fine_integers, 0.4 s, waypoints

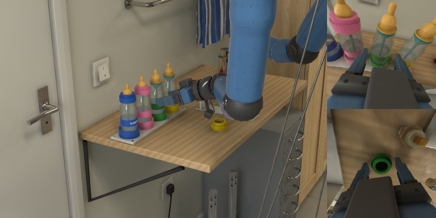R 570 -314 25, -1 0 -100, 62 -78 0, 68. L 598 22 85, 89 26 -37, 27 -96 0, 68. Base. Camera -681 1159 731, 70 -61 -37, -67 -75 -2
57045,-31351,2528,-29641,-10383,80,6759,59751,2202,8468,-24560,-3432,-16616,6832,0,0,0

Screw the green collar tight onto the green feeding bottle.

57053,-31334,1441,-29587,-10367,-25,4659,59740,2209,8469,-24558,-3432,-16619,6832,-7,-4,1
